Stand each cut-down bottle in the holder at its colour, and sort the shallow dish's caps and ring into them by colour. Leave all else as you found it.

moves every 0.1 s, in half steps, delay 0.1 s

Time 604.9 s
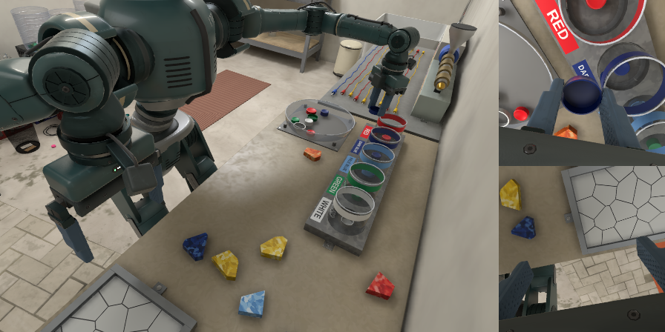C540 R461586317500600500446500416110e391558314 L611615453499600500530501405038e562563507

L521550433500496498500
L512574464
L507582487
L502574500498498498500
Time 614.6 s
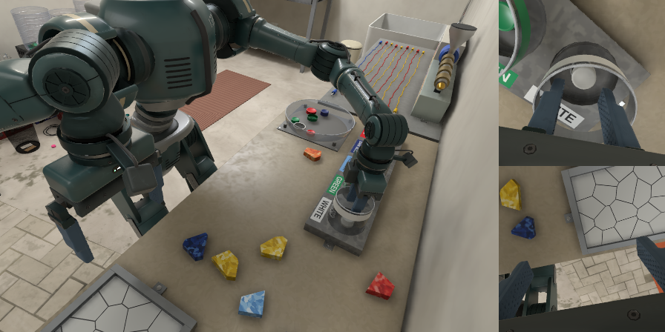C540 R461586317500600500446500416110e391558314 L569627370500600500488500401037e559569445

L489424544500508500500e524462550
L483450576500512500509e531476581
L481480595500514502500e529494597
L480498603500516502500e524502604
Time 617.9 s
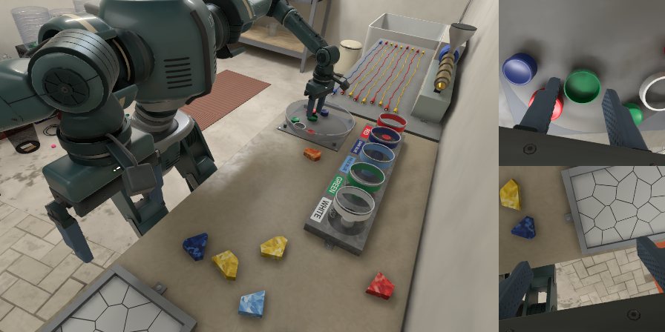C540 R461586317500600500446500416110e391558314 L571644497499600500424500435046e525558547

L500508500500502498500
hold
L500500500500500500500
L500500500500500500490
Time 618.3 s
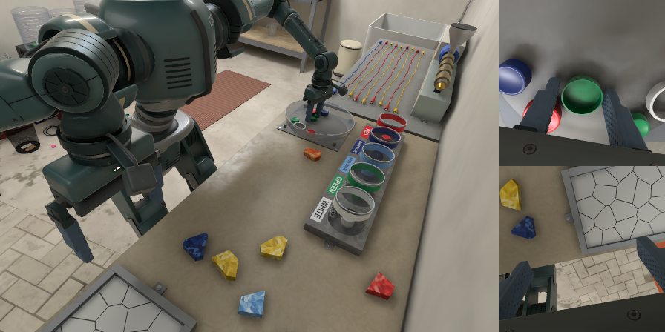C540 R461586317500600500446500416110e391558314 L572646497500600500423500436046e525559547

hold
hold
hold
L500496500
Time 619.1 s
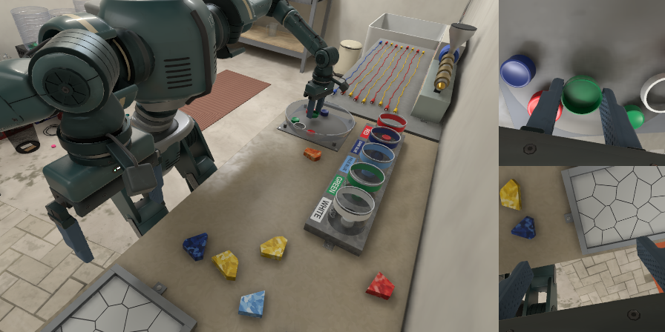C540 R461586317500600500446500416110e391558314 L572641497500600500423500436039e524558548

hold
hold
hold
L500474498
L501448490
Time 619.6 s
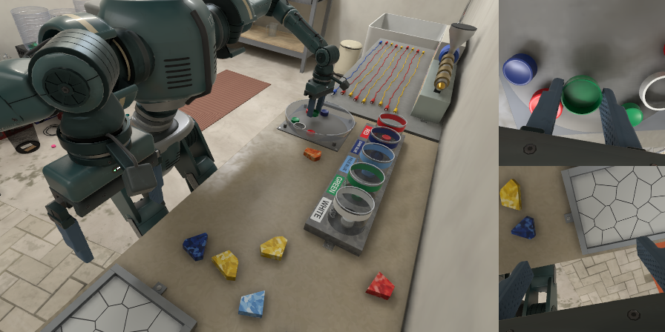C540 R461586317500600500446500416110e391558314 L572639496500600500423500436039e523558548

L501440460500504500500
L506444425500508502500
L509456400500510502500
L508470394500510500500
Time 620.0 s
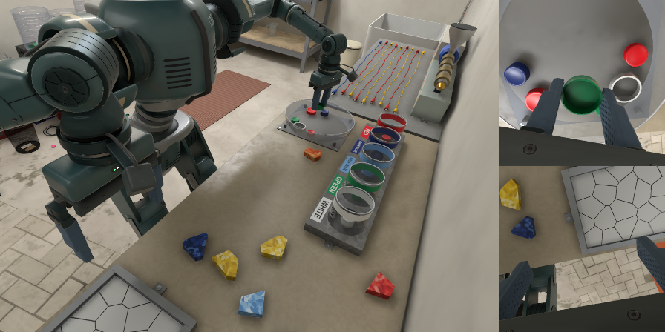C540 R461586317500600500446500416110e391558314 L573627482500600500420500440039e531560544

L508474390500510500500
L510474390500510500500
L510476392500510500500e576512423
L508476390498510500500e571502415
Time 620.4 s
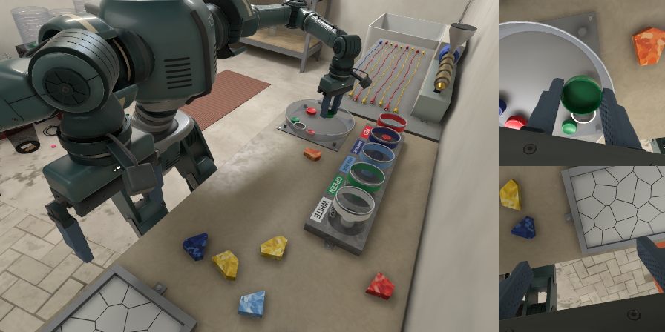C540 R461586317500600500446500416110e391558314 L574622458500600500416500446039e548564529

L508476390498510500500e564500410
L510478392500510500500e557504403
L514478390500510500500
L516482392500510498500
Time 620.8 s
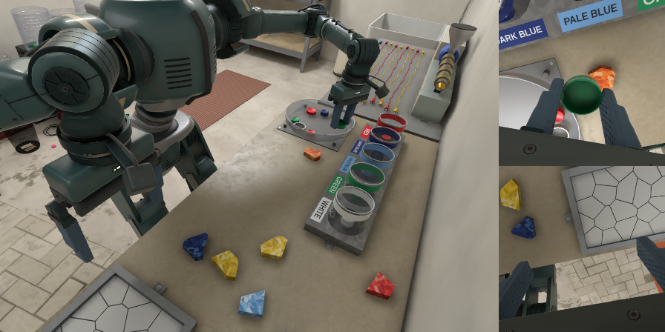C540 R461586317500600500446500416110e391557314 L576617434499600500412500452039e561564508

L518486391500510498500
L522490389498510500500
L524494391498510500500
L524498393498510498500
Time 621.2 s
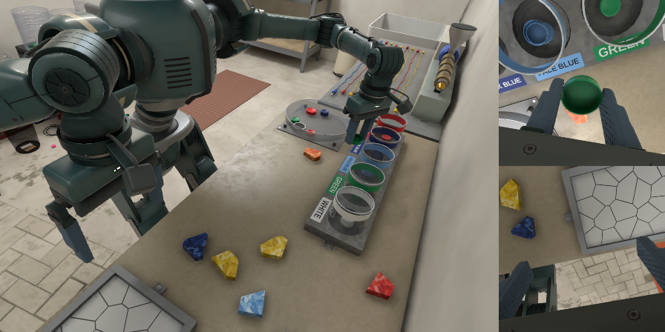C540 R461586317500600500446500416110e391558314 L581614410499600500409499459039e567564484

L521520405498510498500
L517548424500510498500e493512424
L511574458500506498500e493526457
L506586485498504498500e494538487
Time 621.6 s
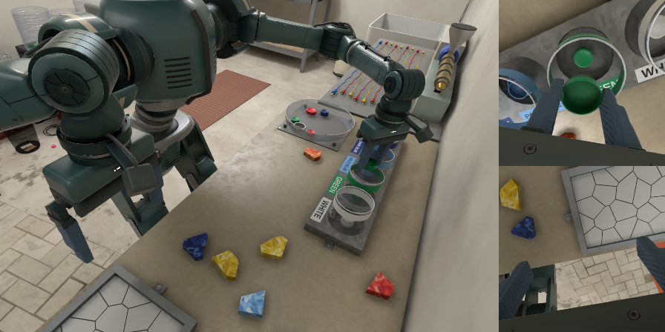C540 R461586317500600500446500416110e391558314 L584623393500600501406500465039e566567467

L504580500498502500500e496536498
L502560502500500500510e496526498
L500536502500500500505
hold
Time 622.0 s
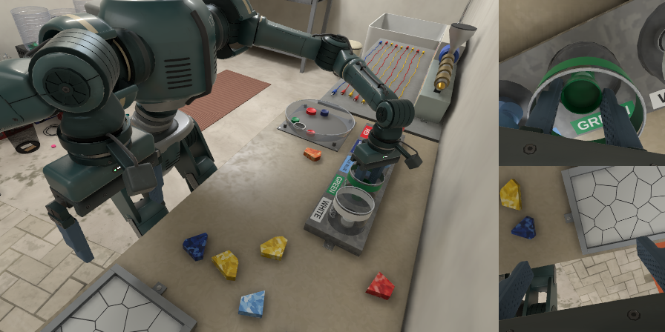C540 R461586317500600500446500416110e391558314 L584636393500600500406500466043e565573466

hold
hold
L500500500
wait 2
L500478500
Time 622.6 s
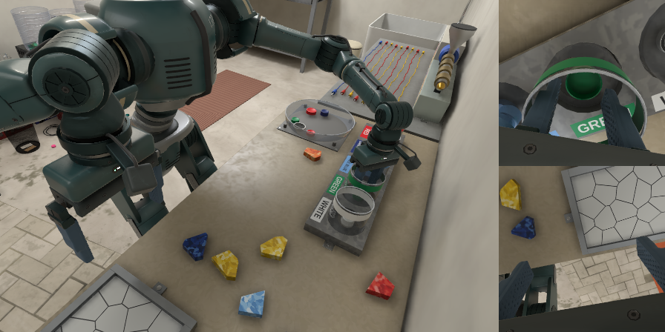C540 R461586317500600500446500416110e391558314 L584637393500600500406500466044e565573467

L498452500
L498424504
L497412512
L491424543500504500500
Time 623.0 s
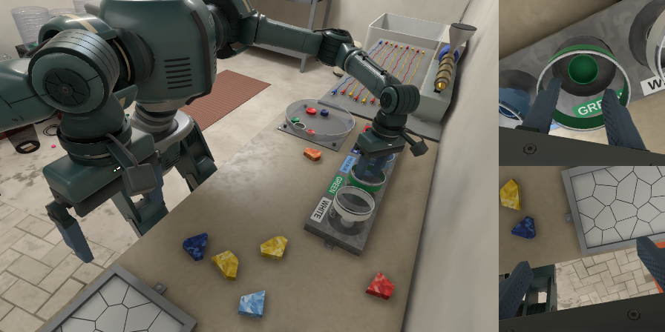C540 R461586317500600500446500416110e391558314 L584622395500600499406500466044e566567469

L482450574500508500493e507476578
L481476595500510502500e502484592
L479498601502512502500
L478510603502512500500
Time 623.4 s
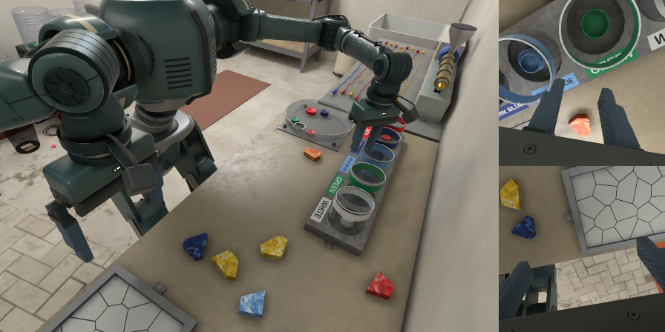C540 R461586317500600500446500416110e391558314 L580615413500600500404500473037e567564488

L475516601500512500500
L475522599500512502500
L475528599502512502500
L473532598502512500500
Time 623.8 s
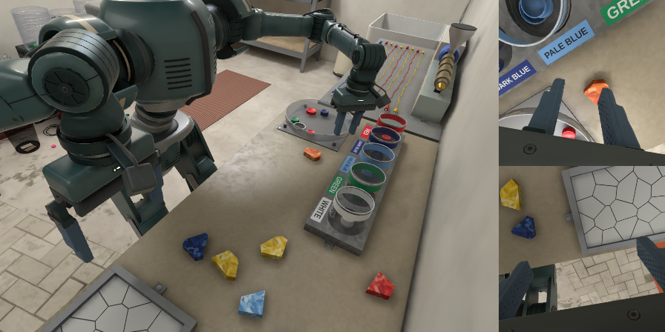C540 R461586317500600500446500416110e391558314 L575619435500600500402500482037e561566510

L472534594500512500500
L474536593500512502500
L472538594500512502500
L472542592500512500500
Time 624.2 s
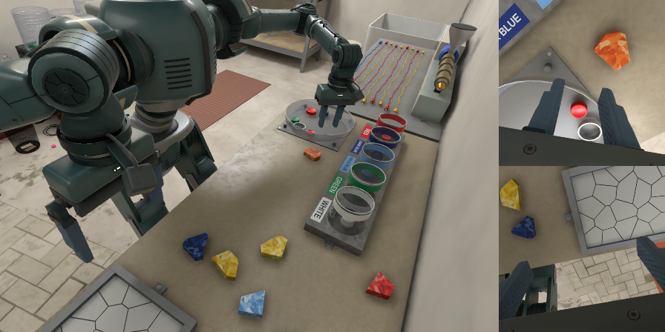C540 R461586317500600500446500416110e391558314 L569627456500600500400500491037e549565529

L475546583500510500500
L481546565502510502500
L488538540502510500500
L494522519500508500500
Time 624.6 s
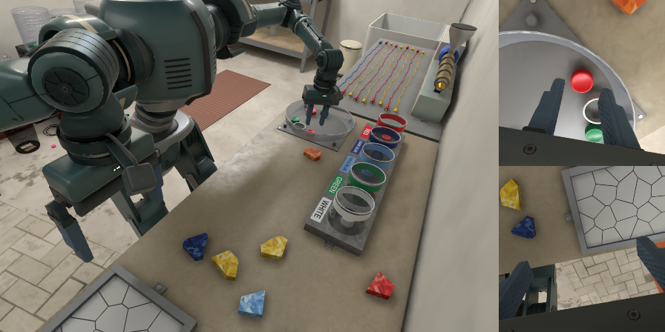C540 R461586317500600500446500416110e391558314 L565636470500600500400500499037e539564538

L499508506
hold
hold
hold
L500512496500514500500
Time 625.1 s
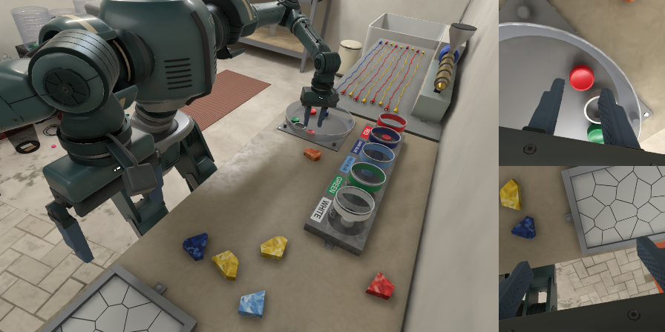C540 R461586317500600500446500416110e391558314 L565637471500600500400500501037e538563539

L499526494500528500500
L502534496500522500500
L502534498
L500526500
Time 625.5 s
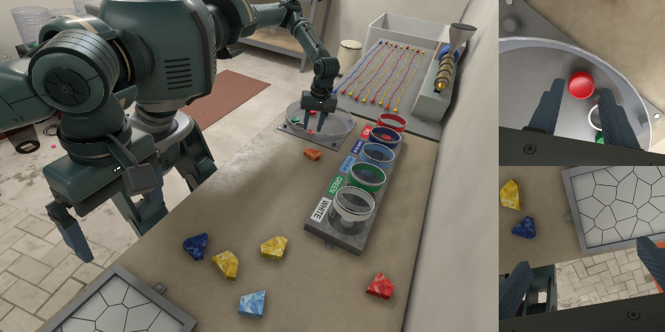C540 R461586317500600500446500416110e391558314 L565643470500600500401500514037e540565537

L500516500
hold
L500502500
L500500500500500500489
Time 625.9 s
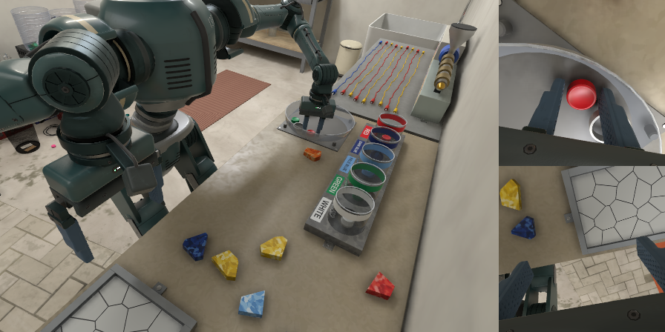C540 R461586317500600500446500416110e391558314 L565646470500600500401500514037e541566537

hold
hold
hold
L500498500
L500482500500500500496
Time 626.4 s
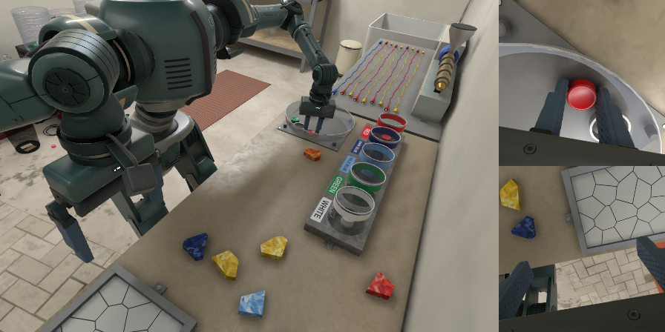C540 R461586317500600500446500416110e391558314 L565646470500600500401500514029e540566537

L500466500
L498474500
L500490500
hold
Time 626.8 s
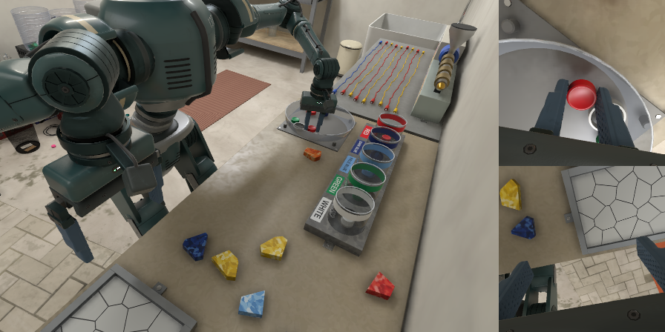C540 R461586317500600500446500416110e391558314 L565641470500600500401500514029e539565538

hold
L500478500
L504456500
L526438495500496500500
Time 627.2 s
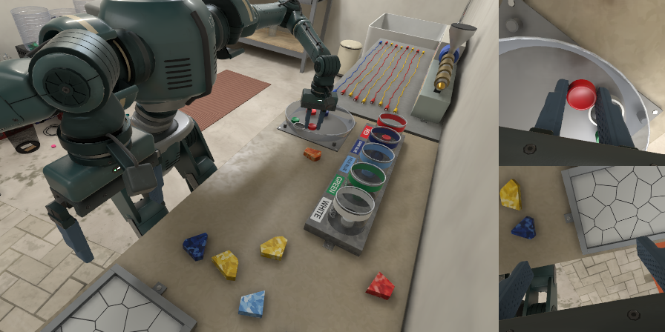C540 R461586317500600500446500416110e391558314 L565636470500600500401500514029e539564539

L551432490500492500500
L573442484500490500500e533496474
L587452482500488500500
L591458484500488500500
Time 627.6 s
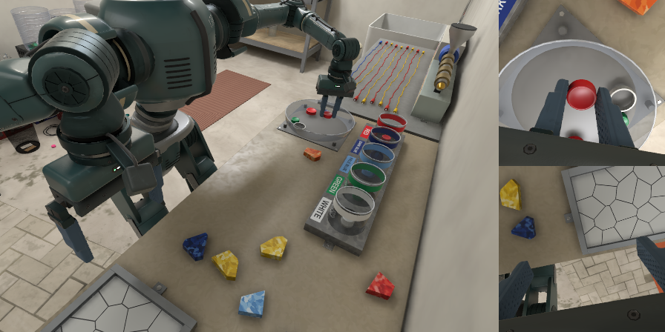C540 R461586317500600500446500416110e391558314 L580623467500600500400500507029e544563533

L591462486500490500500
L595466487500490498500
L598472491500488498500
L598480497500488500500
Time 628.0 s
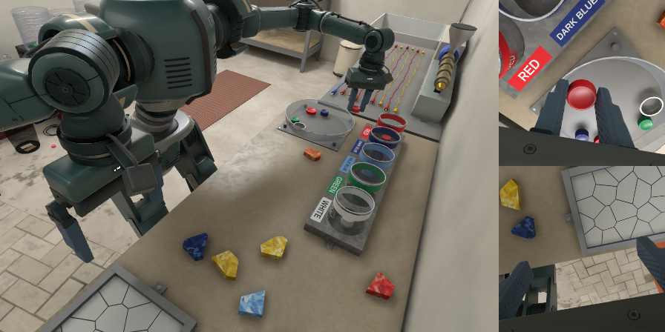C540 R461586317500600500446500416110e391558314 L600616464499600500400499498029e553564523

L600486499500488498500e539494439
L601496501500488498500e539492433
L597506503500490498500
L579532503502490498500
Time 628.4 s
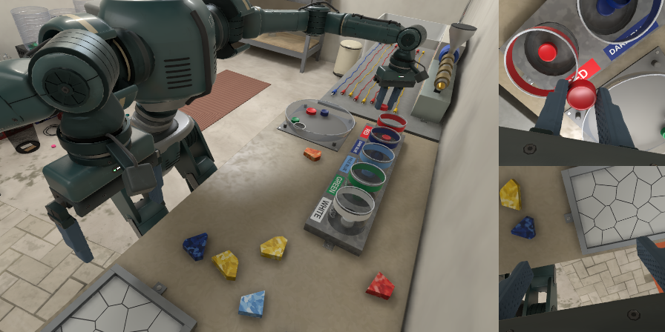C540 R461586317500600500446500416110e391558314 L622615464499600500401499490029e561563509

L559558501502490496500
L530576503502492498500
L510580503
L502572502
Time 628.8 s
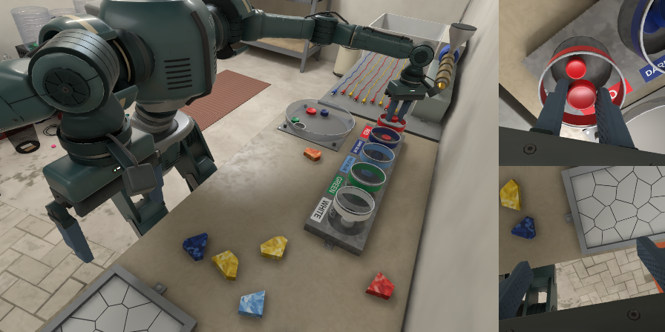C540 R461586317500600500446500416110e391558314 L629629464499600500401499485029e564568500

L500554500500500498510
L500530500500500498507
hold
hold
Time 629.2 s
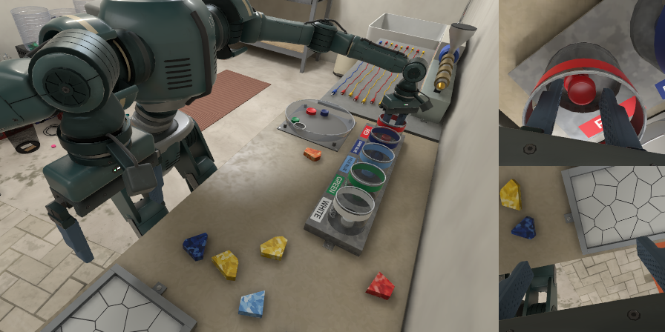C540 R461586317500600500446500416110e391558314 L630637464500600500401500485036e564571500

hold
hold
hold
hold
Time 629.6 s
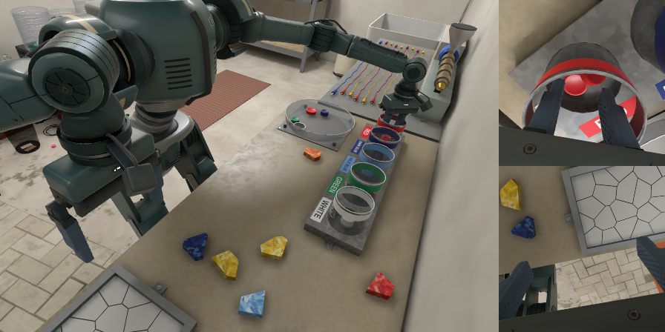C540 R461586317500600500446500416110e391558314 L630637464500600500401500485036e564571500

L500476500
L498448500
L494420503
L489408509e497460523
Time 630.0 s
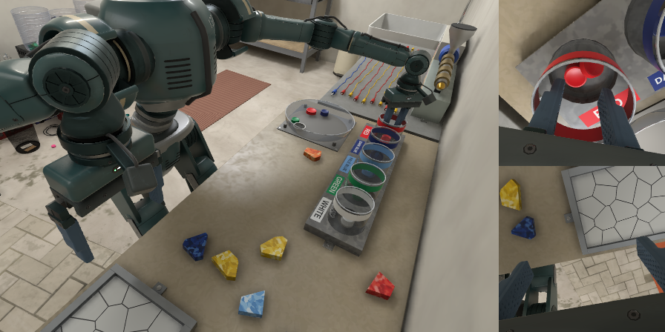C540 R461586317500600500446500416110e391558314 L629627464500600500401501485036e563568502

L463424532500496502500e479464559
L438456553500492502510
L423490567500488502500
L419510570500488500500
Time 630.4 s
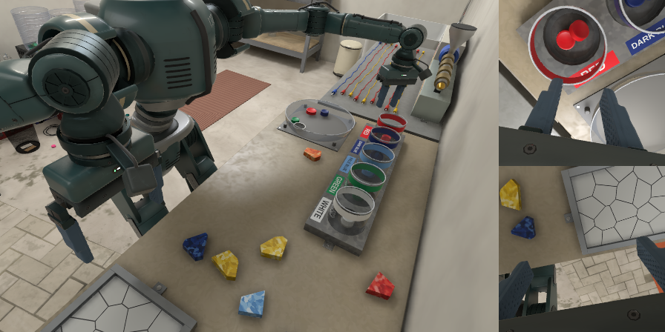C540 R461586317500600500446500416110e391558314 L618615474500600500402500479046e556563518

L417524568500490500500
L417530566500490502500
L417534564500488502500
L416534562500488502500
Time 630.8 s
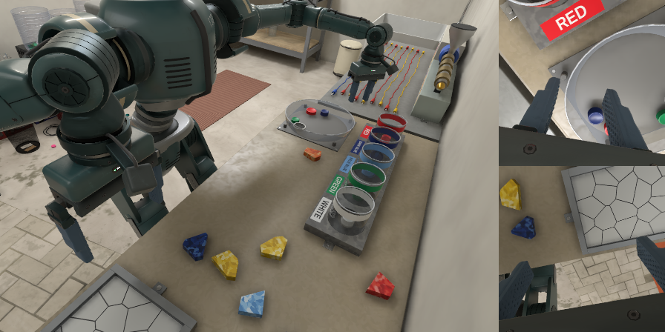C540 R461586317500600500446500416110e391558314 L600621489501600501404501471046e541562537

L414536562500488502500
L416538560498488502500
L420540557498490500500e421482545
L424544555500490500500e427486534
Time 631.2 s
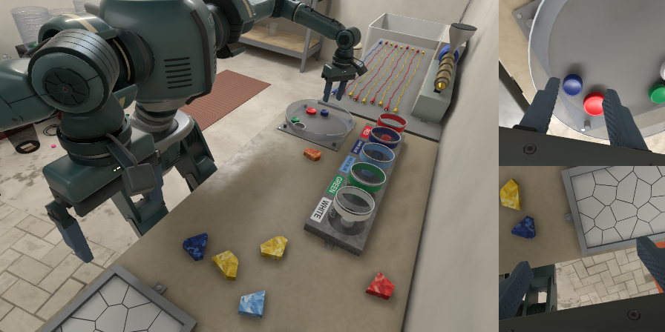C540 R461586317500600500446500416110e391558314 L582629502500600500407500463046e523558548

L442544541500488502500
L463540526500490502500
L483526514500494500500
hold
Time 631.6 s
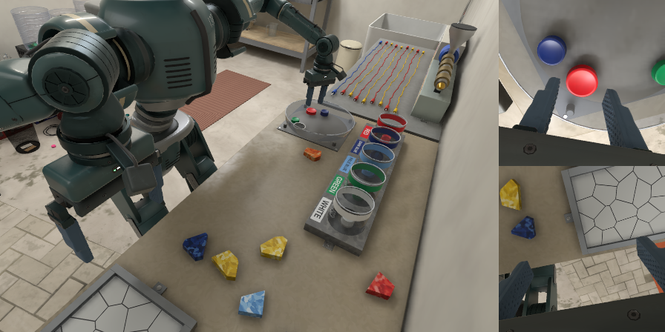C540 R461586317500600500446500416110e391558314 L573637509500600500410500457046e516556551

L500500500
hold
L500504500
L500528500500498500500
L500550500502496500500
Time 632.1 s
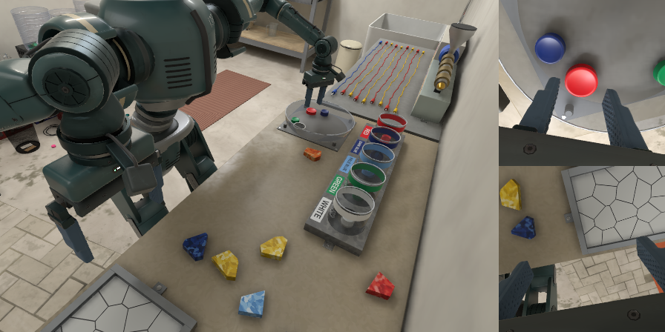C540 R461586317500600500446500416110e391558314 L572640509500600500410500456046e517556551

L502542500
L500524500500498500500
hold
L500502500
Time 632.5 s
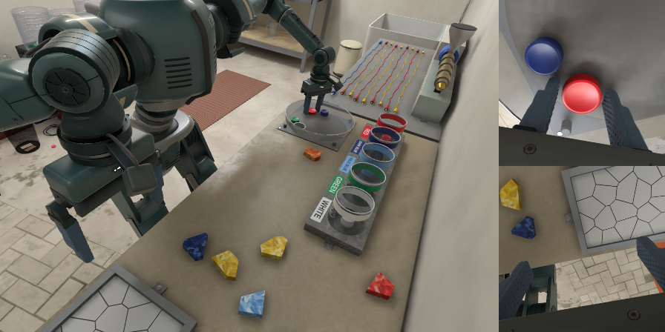C540 R461586317500600500446500416110e391558314 L572646509500600500411500455046e519556550

hold
L500500500500500500489
hold
hold
hold
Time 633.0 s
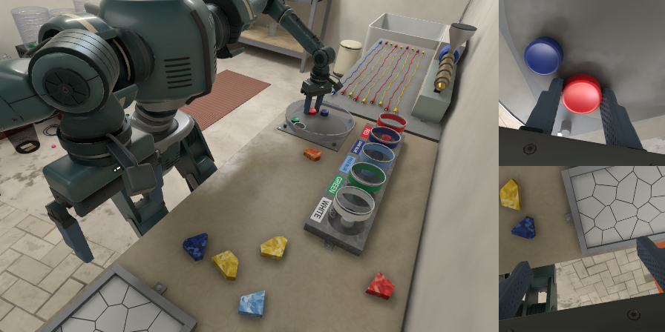C540 R461586317500600500446500416110e391558314 L572646509500600500411500455039e519556550

L500488500
L500470500
L500468500
L500484500
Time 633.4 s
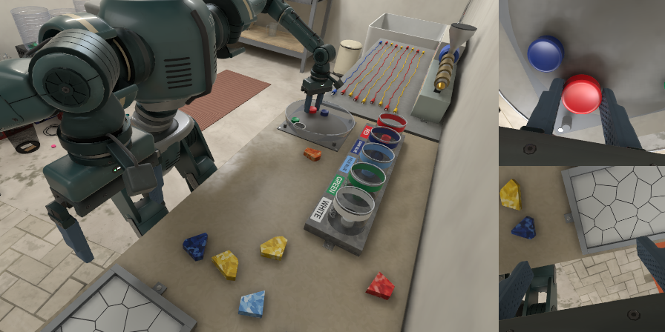C540 R461586317500600500446500416110e391558314 L573642509500600500411500455039e517556551

hold
hold
hold
L500476500
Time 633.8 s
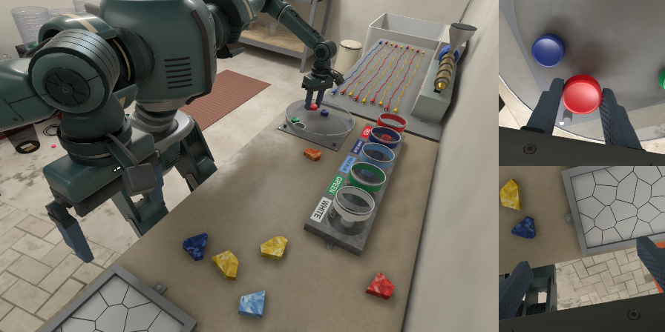C540 R461586317500600500446500416110e391558314 L573641509500600500411500455039e517556551

L506452495500502500500
L528438479500504500500
L552436462500506502500
L571448450500508502500
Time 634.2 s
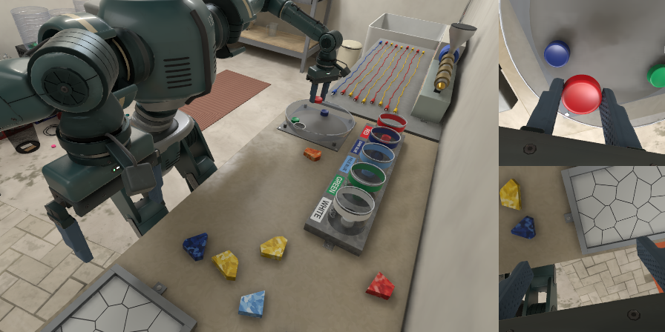C540 R461586317500600500446500416110e391558314 L578629505500600500410500457039e520556550

L580460443500510500500
L582466440500510500500
L582466440500508500500
L584468438500508498500
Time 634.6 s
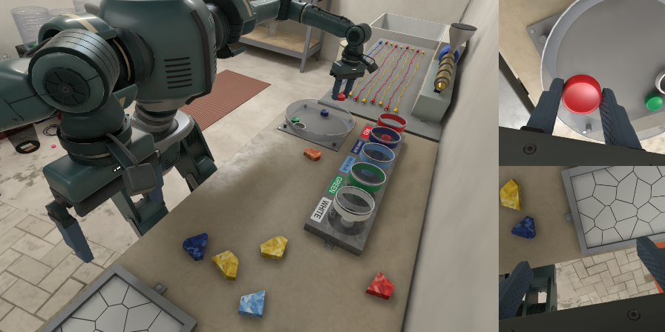C540 R461586317500600500446500416110e391558314 L596621492499600500407499463039e538561539

L582470438500508498500e573510433
L581474436500510498500e570504426
L581480434500510498500e569500416
L583488432500508500500
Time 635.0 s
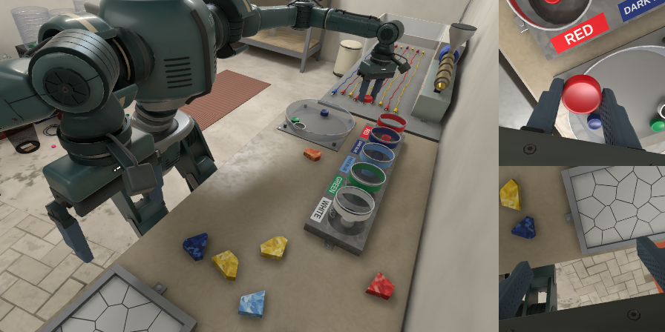C540 R461586317500600500446500416110e391558314 L614615478499600500405499470039e553563523

L579498433500508500500
L568524442500508498500
L550552458500508496500
L530574478500506498500
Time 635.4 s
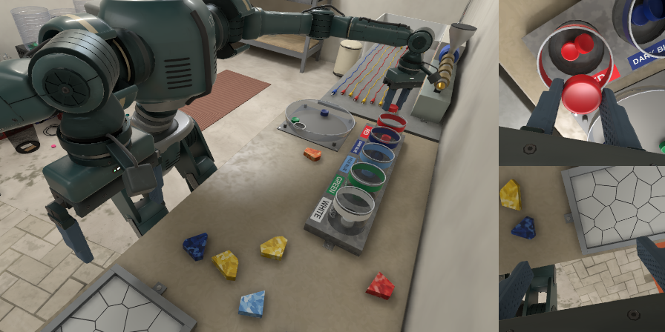C540 R461586317500600500446500416110e391558314 L628620465499600500403499476039e563565503

L513584494
L502576502
L500558502500500498510
L500530500500500498505
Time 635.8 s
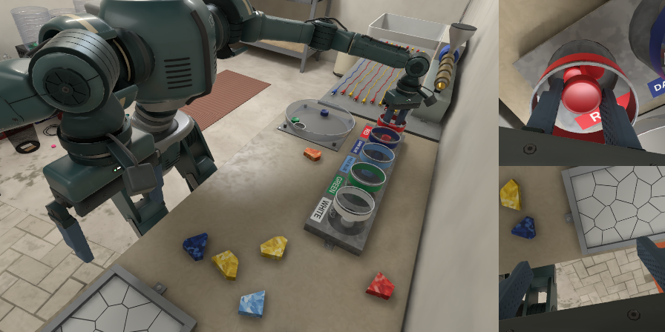C540 R461586317500600500446500416110e391558314 L630635464500600500403500477040e564571500

L500510500
hold
hold
hold
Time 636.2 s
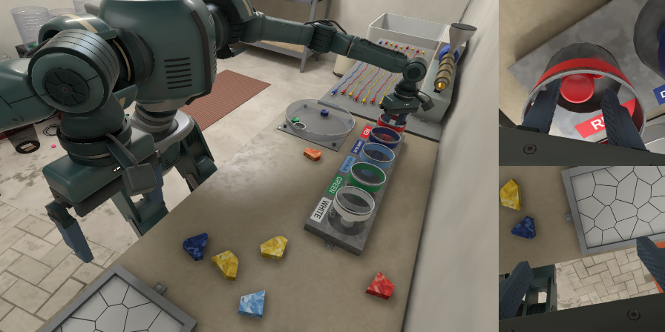C540 R461586317500600500446500416110e391558314 L630637464500600500403500477044e563572500

hold
L500474500
L498446500
L494418503e500464516
L487408512500502500500e495460527
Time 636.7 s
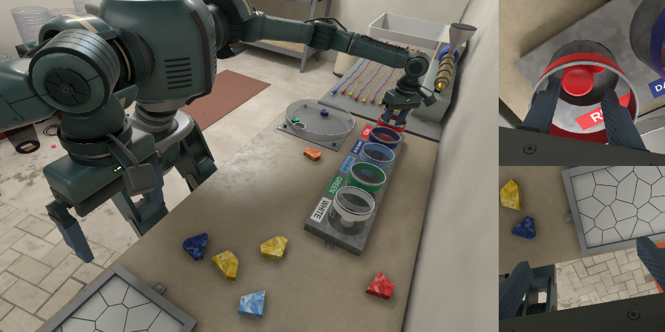C540 R461586317500600500446500416110e391558314 L629629464500600500403500477044e563568502

L466426538500504500500e482468558
L443460563500508502493
L428492577500510502500
L422514579500510502500
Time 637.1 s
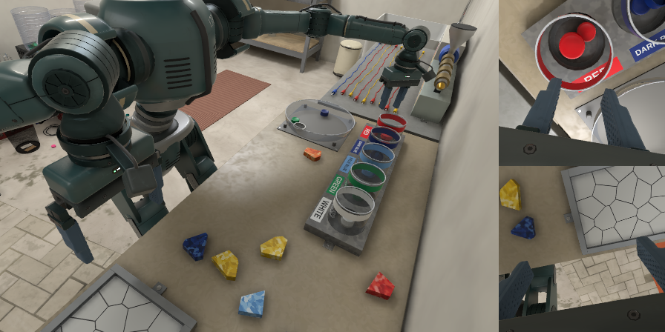C540 R461586317500600500446500416110e391558314 L621615474500600500402500481036e556563519

L422528577500510500500
L422536573500512500500
L423542569500512502500
L425546565500510502500
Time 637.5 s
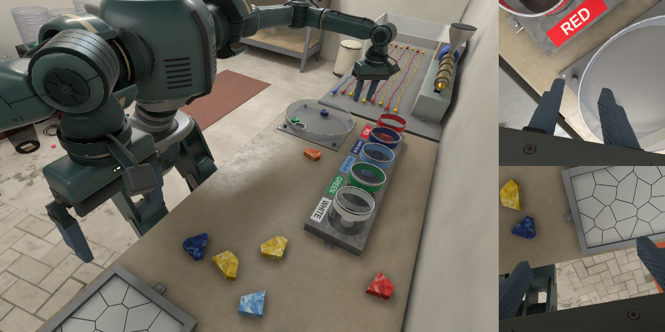C540 R461586317500600500446500416110e391558314 L604622490501600500401501489037e541562537

L427552563500510500500
L430554560500510500500
L447552546500510502500
L467546530500510502500
